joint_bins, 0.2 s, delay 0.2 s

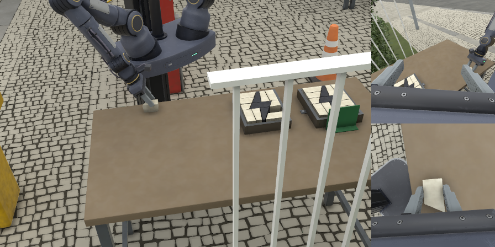R joints 68 35 25 141 -21 -1 95, 274 -255 48, 27 39 -88, 82 -58 0, 37. L joints 17 -23 -3 132 60 67 57, 317 142 433, 48 -83 -28, -88 -43 -22, 110. Torso joints 569. Base. Camera 1581 -965 1052, -66 44 -61, 60 80 -7

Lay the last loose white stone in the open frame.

141 109 156 131 132 146 140 1 128 128 128 128 128 128 128 255 128 128 128 128
